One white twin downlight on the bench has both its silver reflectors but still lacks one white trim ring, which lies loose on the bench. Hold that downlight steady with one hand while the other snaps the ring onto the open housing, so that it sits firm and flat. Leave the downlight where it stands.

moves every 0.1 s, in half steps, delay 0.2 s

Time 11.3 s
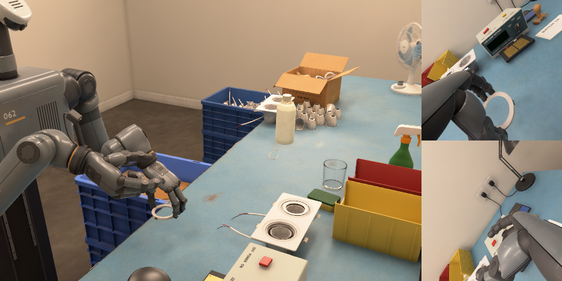C524 R466607447588517545535543417039t517508624i527583625m506544575r487540567e349641421 L464665504500600500411500546065t517494623i527412625m506414625r486458557e402663580

R539550533534514503500m500500501 L586482477
R539550531534514503500t500498500i500499500 L586484477500502500500
R539548531532514503500t500503500i500494500m500500499r500500498 L586484477
R541548533532514505500t500501500i500500499m500500499r500500499e529514542 L586484477498502498500
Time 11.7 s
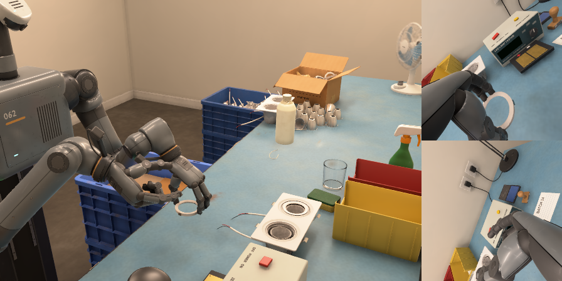C524 R475617453592509539525564427038t517509624i527583625m506544575r487540567e357648431 L482660498500600501412499547065t517494623i527412625m506414625r486458557e417660570

R541550533534514505500t500503500i500498500e528504524 L586486477
R541550533534514503500t499500500i500503500m500500501r500500501e528490502 L586486477
R541554531532514503500e528482492 L586486477
R541556531532514505500e530482493 L586486477500502498500
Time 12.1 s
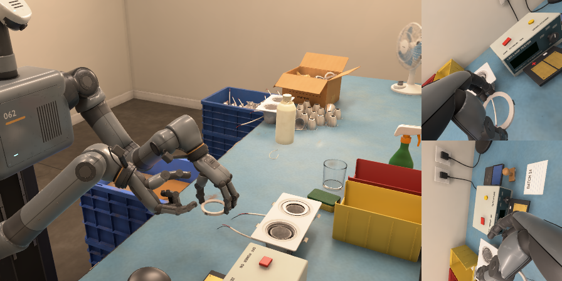C524 R484628460595503530515581443036t517510624i527581625m506544574r487540566e363651439 L501657493499600500413499548065t517494623i527412625m506414625r486458557e429653563

R543558531532514505500e532484501 L586488477
R547562531534514503500e534488509 L586488477
R549568529534514503500e532492517 L586494477498500498500
R548574527532514505500e532494525 L586504479
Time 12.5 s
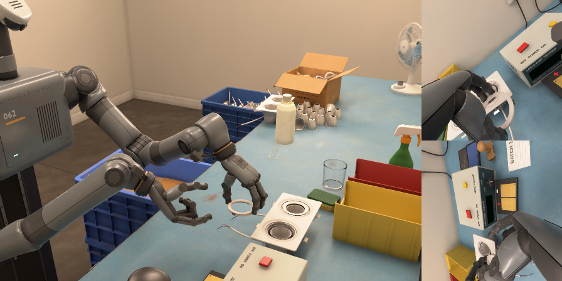C524 R493640467598500520507593463037t516510624i527582625m506544575r487540567e369648438 L519654487499600501413499550065t517494623i527412625m506414625r486458557e441644556

R550578527532512505500e536488523 L580526481
R550582525530512503500e540478513 L570544483500502498500
R542568517524510504500e538476505 L552548487
R530548511516506502500e530480503 L534538491
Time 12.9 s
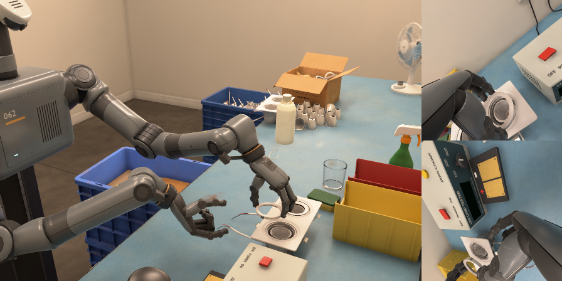C524 R504656473600499509502599487037t516510624i527582625m506544575r487540567e377646443 L537655482499600500413499550065t517494623i527412625m506414625r486458557e450631548

R514524506508502502500e516488502 L516522498
L504506500
hold
R498498500500500500500
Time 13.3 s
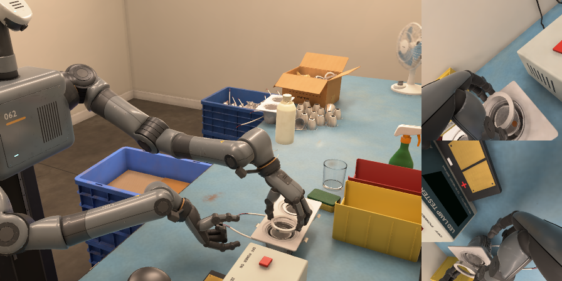C524 R511667475600500503500600500037t516510624i527582625m506544575r487540567e383642444 L545663480499600501414499551065t517494623i527412625m506414625r486458557e452625544

hold
R502502500i500497500
R510506498t501503500i500495500 L504502500
R518510498e518482500 L508506500
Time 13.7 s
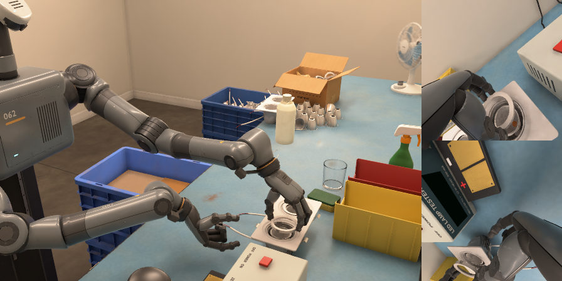C524 R511667476600500503500600500037t516510624i527582625m506544575r487540567e383642444 L545663480500600501414500551065t517494623i527412625m506414625r486458557e452625544

R528514498i499495500e530470497 L514508498498500500500
R536520495t500503500i500495500e536464501 L516510498
R540520495i500495500e540462507 L516510500
R540516497t500503500i500495500e542460513 L516508500500498500500
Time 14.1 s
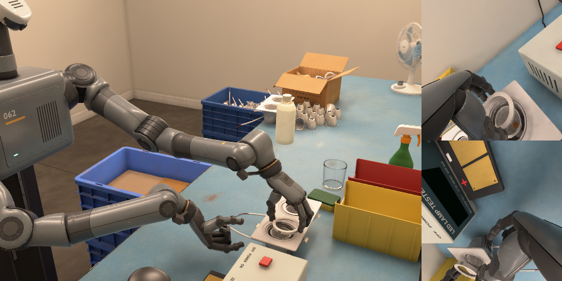C524 R515669475600500503500600500032t517512624i526577625m506544575r487540567e387638444 L547664480500600500414500551065t517494623i527412625m506414625r486458557e453623543

R540510497t500504500i500495500e542456521 L514506500
R540506499502500500500t500504500i500494500e542456527 L508504498
R534502499t500505500i500494500e534462527 L504502500500500498500
R524500502t500506500i500494500e524474524
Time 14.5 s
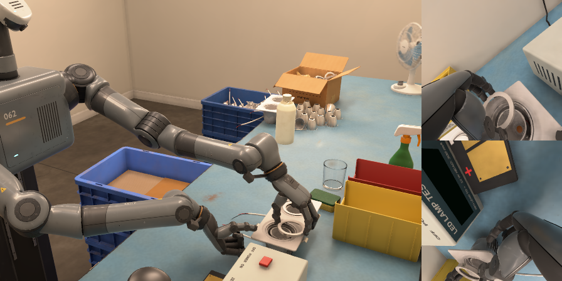C524 R524673474600500503500600500025t517516624i526570625m506544575r487540567e396629447 L550666480499600500413500550065t517494623i527412625m506414625r486458557e454619540

R512498500t500506500i500494500
Rt500506500i500494500
Rt500506500i500494500
Rt500506500i500494500
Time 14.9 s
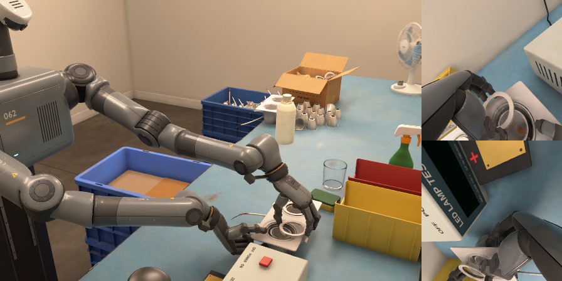C524 R529673474600500503500600500015t517522624i525563625m506544575r487540567e402623452 L551667480500600500413500550065t517494623i527412625m506414625r486458557e454618539

Rt500507500i500494500
Rt499507499i499494499
Rt500507499i500494499
Rt500502499i500497499
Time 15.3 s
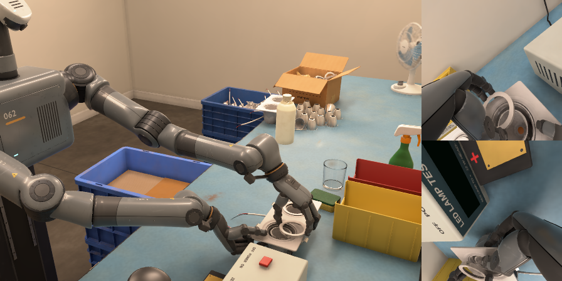C524 R529673474600500503500600500004t517529624i524556625m506544575r487540567e402623452 L551667480500600500413500550065t517494623i527412625m506414625r486458557e454618539

Rt501506499i500502500m500500499
Ri500502500
Rt500505500
Ri500502500
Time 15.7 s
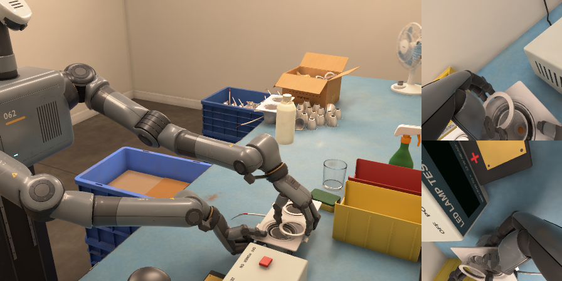C524 R529673474600500503500600500000t517532624i524551624m506544575r487540567e402623452 L551667480500600500413500550065t517494623i527412625m506414625r486458557e454618539

hold
Ri500500499m500499500
Ri500498499
hold
hold
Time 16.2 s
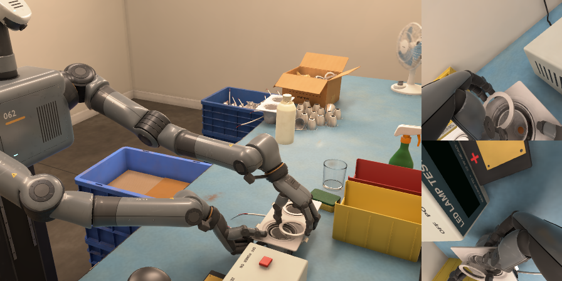C524 R529673474600499503501600500000t517533625i524553624m506544575r487540567e402623452 L551666480500600500413500550065t517494623i527412625m506414625r486458557e454618539

hold
L472500506
L446500513500502502500
L458502515
hold
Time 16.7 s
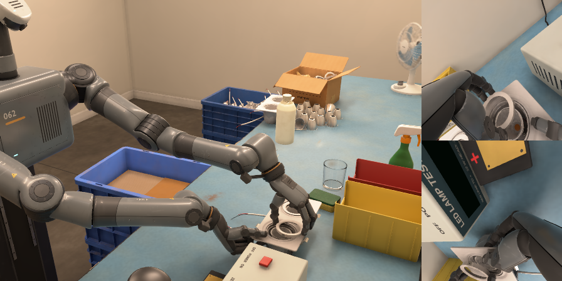C524 R529673474600499503501600501000t517533625i524552623m506544575r487540567e402623452 L547667480500600500414500550065t517494623i527412625m506414625r486458557e453622542

hold
L500500498
hold
L500504500502498500500
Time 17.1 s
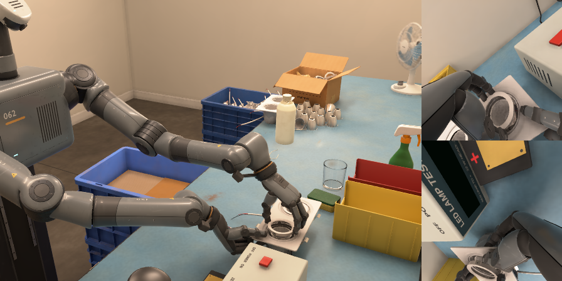C524 R529673474600499503501600501000t517533625i524552623m506544575r487540567e402623452 L543666481499600500414500551065t517494623i527412625m506414625r486458557e451629546

L500508498
L500510498
L500512500t502488500m500506499
L500514500
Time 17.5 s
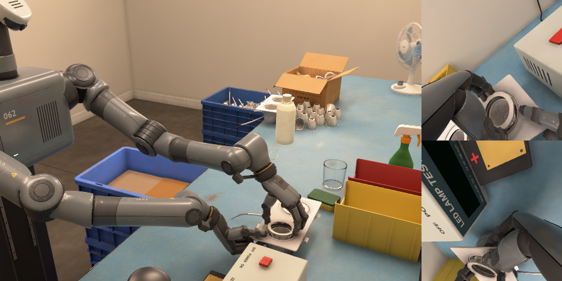C524 R529673474600499503501600501000t517533625i524552623m506544575r487540567e402623452 L543667481500600501413499550065t517494623i527412625m506414625r486458557e451629545

L500500500
hold
hold
R500500500 L500500502
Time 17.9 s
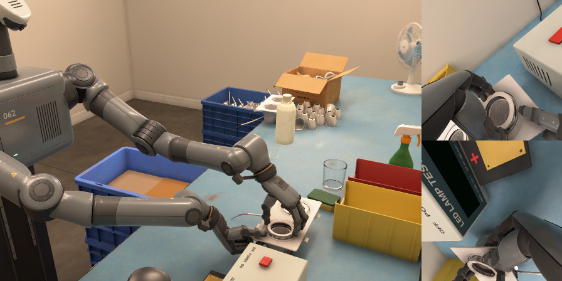C524 R529673474600499503501600500000t517533625i524552623m506544575r487540567e402623452 L543667481500600501413499550065t517494623i527412625m506415624r486458557e451628545

hold
hold
hold
hold
L502500502t500487500m500505499
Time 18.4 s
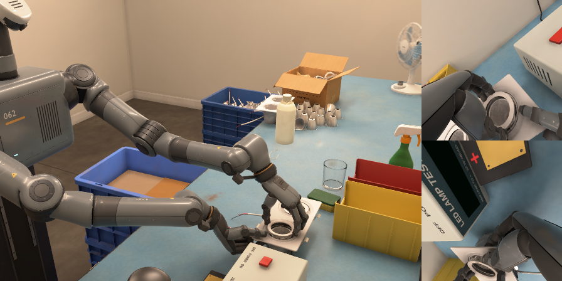C524 R529673474600499503501600500000t517533625i524552623m506544575r487540567e402623452 L543668481500600500413499550065t518494623i527412625m506415624r486458557e451629545

hold
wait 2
L498500498
hold
hold
